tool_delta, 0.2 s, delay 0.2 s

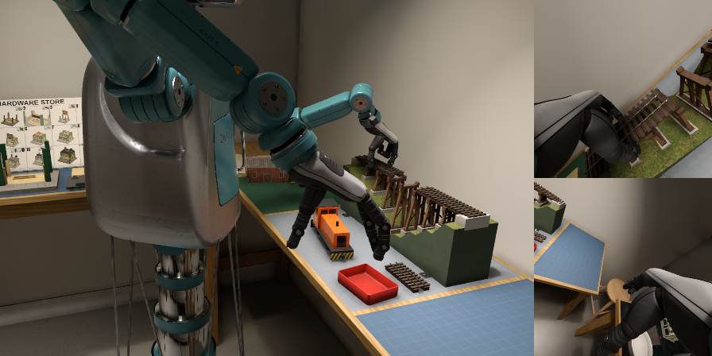R 101 301 605, 0 100 0, 99 0 -14, 96, tips 15 -12 123, 21 106 124, 4 106 125. L 358 427 1410, -13 99 -4, -93 -14 -34, 29, tips 15 -16 124, 15 -75 125, 6 -45 63. Base. Camera 608, 1 32 95, 100 -2 0

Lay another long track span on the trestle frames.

R500500500 L499499504500500500499t500500500i500500500m500500500 B500500500
